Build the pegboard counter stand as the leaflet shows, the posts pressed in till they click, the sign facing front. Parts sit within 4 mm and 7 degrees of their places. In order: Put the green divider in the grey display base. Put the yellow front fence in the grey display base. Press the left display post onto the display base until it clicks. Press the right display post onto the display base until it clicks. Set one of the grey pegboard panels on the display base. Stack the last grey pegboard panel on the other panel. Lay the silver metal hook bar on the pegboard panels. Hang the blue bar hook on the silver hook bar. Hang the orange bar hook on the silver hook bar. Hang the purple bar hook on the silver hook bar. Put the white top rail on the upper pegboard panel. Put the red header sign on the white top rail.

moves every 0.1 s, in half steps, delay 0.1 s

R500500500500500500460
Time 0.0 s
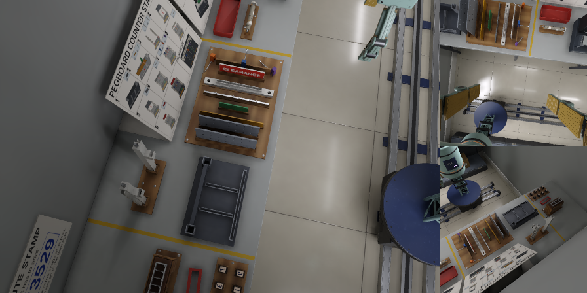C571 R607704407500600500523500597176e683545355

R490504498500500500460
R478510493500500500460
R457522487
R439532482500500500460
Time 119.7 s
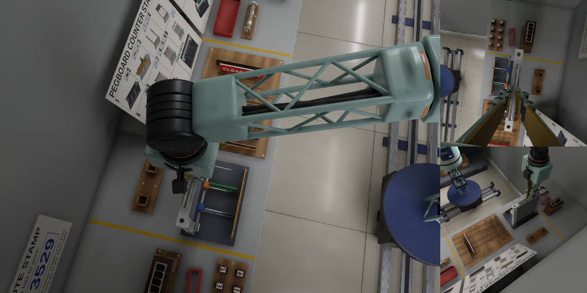C571 R486701305500600500403500523010e603594306

R500510500
R500510500
R500510500
R500510500
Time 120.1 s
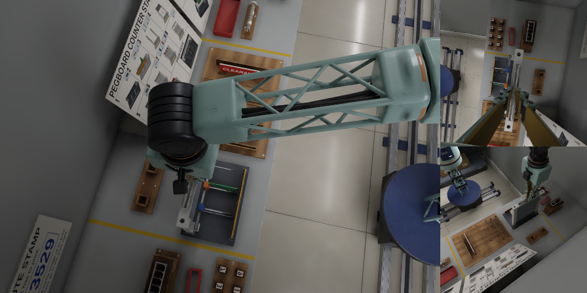C571 R486703305500600500403499523010e602595306

R500510500
R500510500
R500508500500500500510
R500504500
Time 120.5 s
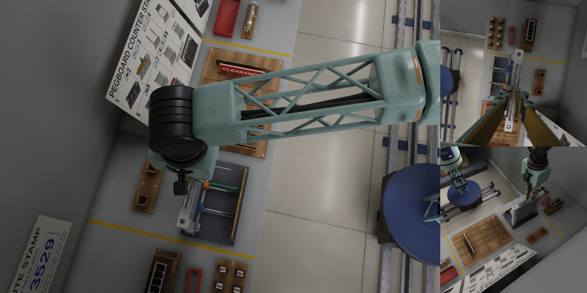C571 R486706305500600500403499523010e602596306

hold
hold
hold
hold
R500482500
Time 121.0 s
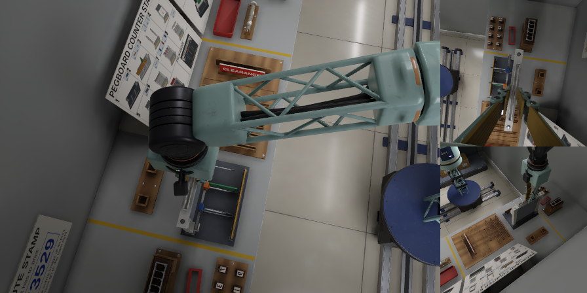C571 R486706305500600500403499523020e602596306

R501468502
R505464509500504500500
R506474522499510498496
R513486545499518498500
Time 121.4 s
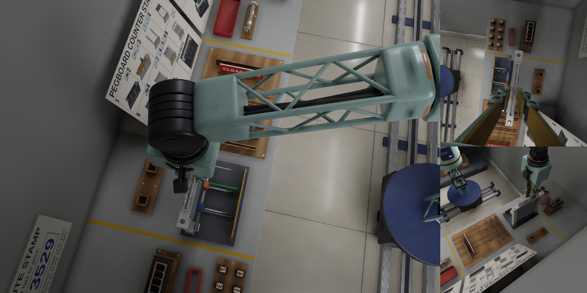C571 R487699307500600500403499526020e603592308

R523492568500526500500
R530498583500534500500
R531500590499538498500
R531506593499538498500
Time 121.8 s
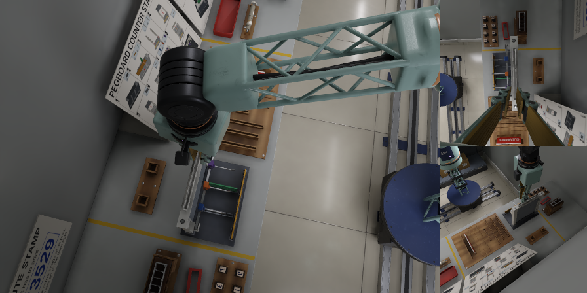C571 R493699324500600500413500549016e607584317

R531512593502538499500
R531522593502538499500
R531534593502538499500
R532548591502536499500
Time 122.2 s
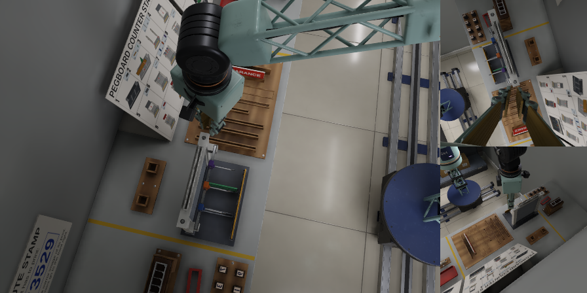C571 R500704344500600500430500572016e610580329

R531556590502536499500
R530560588502536499500
R530560588500536500500
R530560588501536502500
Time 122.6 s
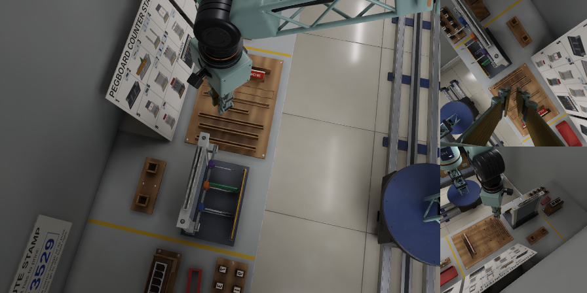C571 R505715361501600499450501587016e611583341

R531560587503536500500
R530560586503536500500
R530562588503534500500
R530560588501536502500
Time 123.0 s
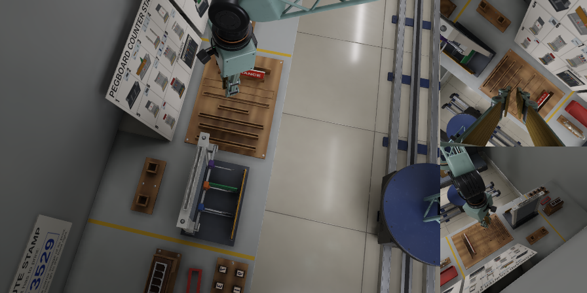C571 R512729381501600499476501597016e611589353

R528558587501536502500
R530560588503536500500
R530560588503534500500
R529556581501532502500
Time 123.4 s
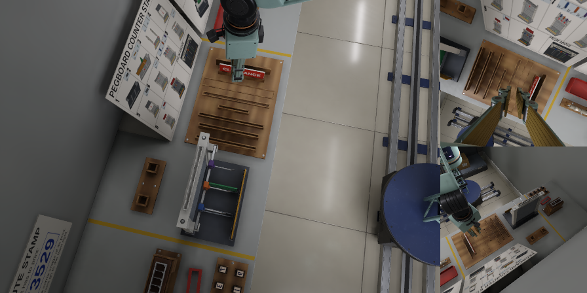C571 R519743402501600499506501600016e612597365

R524550570501528502500
R515536548503520500500
R510528526503510500500
R502514509503504500500
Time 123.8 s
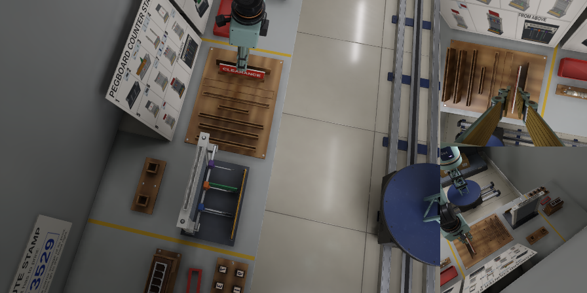C571 R523752414500600499522501598016e613603373

R501504502
hold
hold
R500510500501500502500
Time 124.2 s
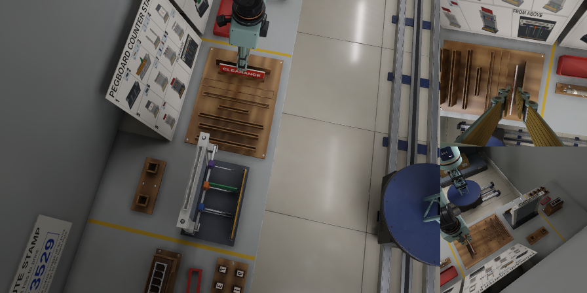C571 R524753414500600500523500597016e613603373

R499524498
R499534498
R500538500
R502534499
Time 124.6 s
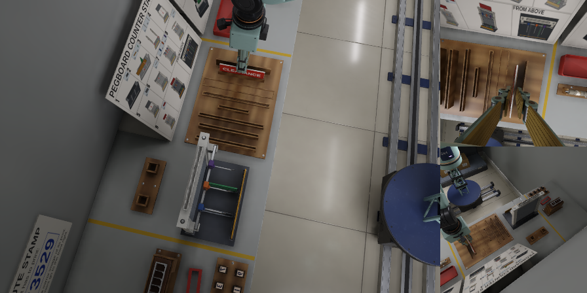C571 R523759414500600500523500597016e612608373

R500524500
R500514500
hold
hold
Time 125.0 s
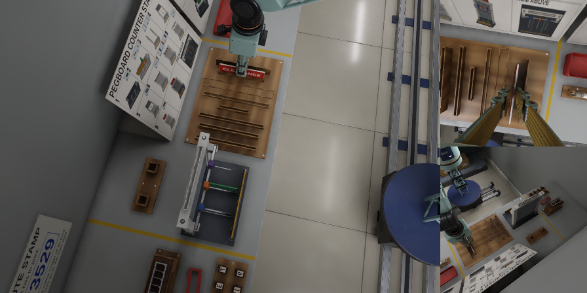C571 R524763414500600500523500597016e611610374

R500498500500500500484
hold
hold
hold
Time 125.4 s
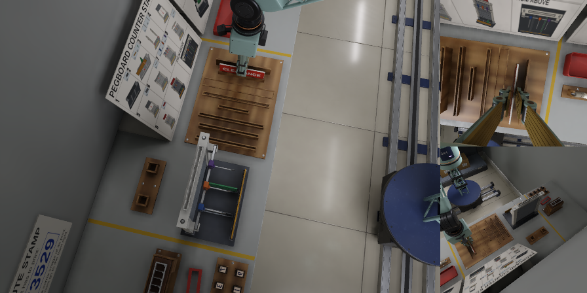C571 R524763414500600500523500597003e611610374

hold
hold
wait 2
R500486500
R500470500
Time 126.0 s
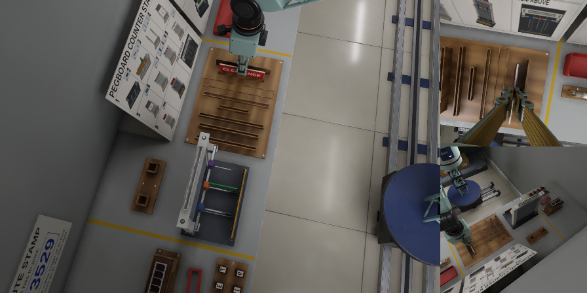C571 R523761414500600500523500597003e611609374

R500456500
R499452496500498500500
R494450481500492500500
R488448462500486497500
